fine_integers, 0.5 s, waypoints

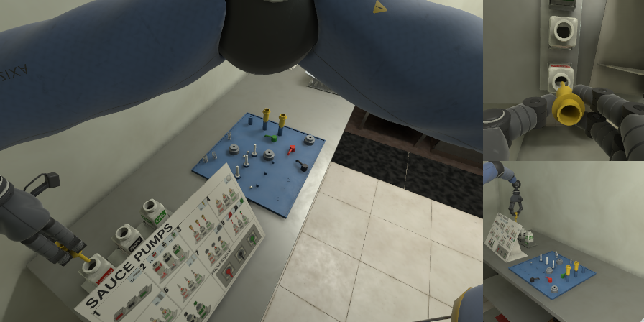R 907 191 239, -8 -2 -100, -100 -1 8, 13, tips 0 -18 176, 15 19 178, -15 17 178. Base. Camera 479 162 729, 35 -58 -74, -85 -52 1
90743,19061,23879,21774,-21594,-676,1313,0,-1757,17642,1517,1944,17776,-1517,1668,17791,0,0,0

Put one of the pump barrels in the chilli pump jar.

90632,19191,20742,21907,-21713,-610,0,0,-870,17325,1517,1144,17476,-1517,869,17491,0,8,10
